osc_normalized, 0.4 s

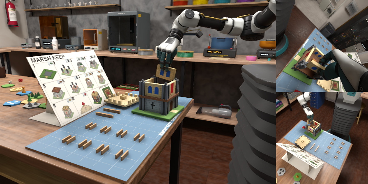R 420 -370 204, 17 -3 -99, 30 95 2, 7, tips 15 35 124, 24 57 126, 6 57 125, -10 43 56, -22 42 51. Base. Camera 298 583 357, 25 -93 -27, -97 -26 0

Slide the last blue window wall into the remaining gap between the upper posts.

[0.015, -0.008, -0.019, 0.033, 0.108, 0.000, 1.00, 0.000, 0.000, 0.000, 0.000, 0.000, 0.000, 0.000, 0.000, 0.000, 0.000, 0.000, 0.000, 0.000, 0.000, 0.000, 0.000, 0.000, 0.000]
